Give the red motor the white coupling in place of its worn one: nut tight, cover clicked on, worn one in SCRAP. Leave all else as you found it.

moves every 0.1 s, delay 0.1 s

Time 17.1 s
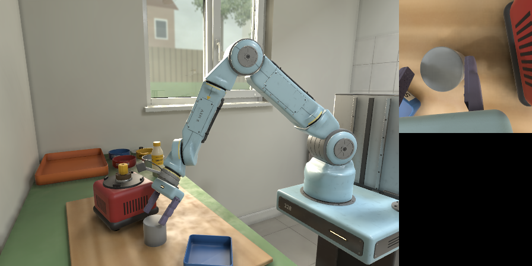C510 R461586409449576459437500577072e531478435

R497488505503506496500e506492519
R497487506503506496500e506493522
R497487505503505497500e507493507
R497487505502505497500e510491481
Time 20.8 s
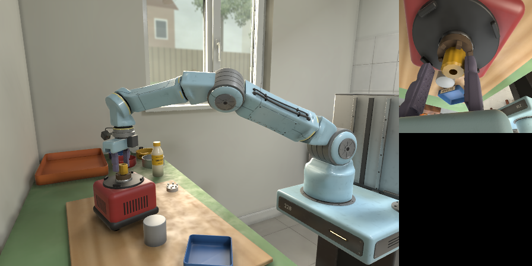C510 R438564441500600500534500594037e516502422

R500500500500500500468
hold
hold
hold
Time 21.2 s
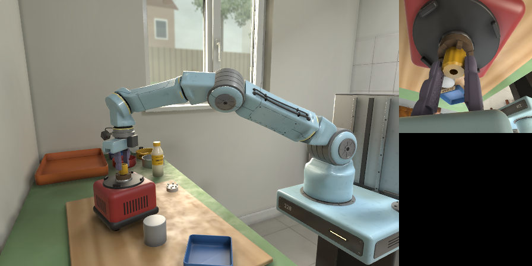C510 R437564441500600500534500594027e516502422

hold
R500503500500499500500
R500505500500497500500
R499505500500492500500
R499505501500486500500
R498505501500481500500
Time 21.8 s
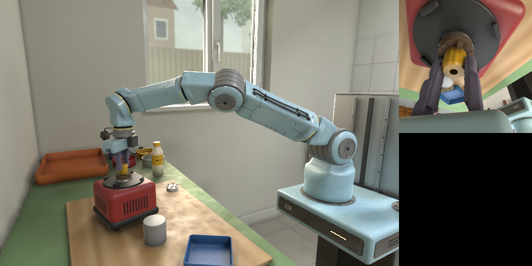C510 R437564441500600500529500596027e516503422

R498505501500480500500
R498505501501481500500
R498505500501483500500
R499505501500489500500
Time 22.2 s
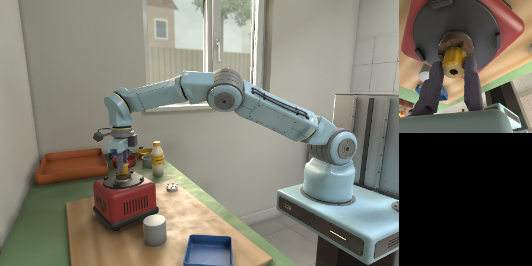C510 R436564441500600499499501600027e515502425

hold
hold
R499504500501485500500
R497504500501468500500
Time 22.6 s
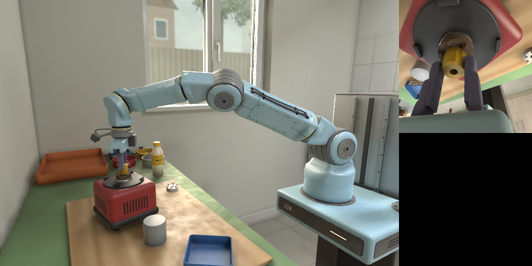C510 R436564441500600499493501600027e515502425

R495502499501456500500
R495501498501448500500
R495501497501444501500
R496501496501443501500
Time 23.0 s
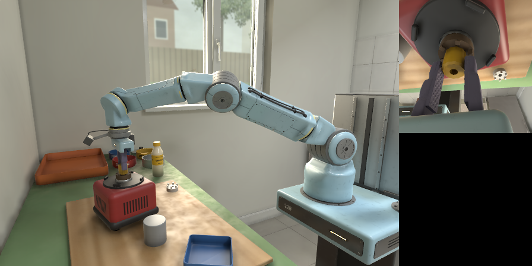C510 R434564440501600499430501571027e514503431

R497501496501442501500
R498501495501442501500
R500501495501443501500
R501501495500444501500
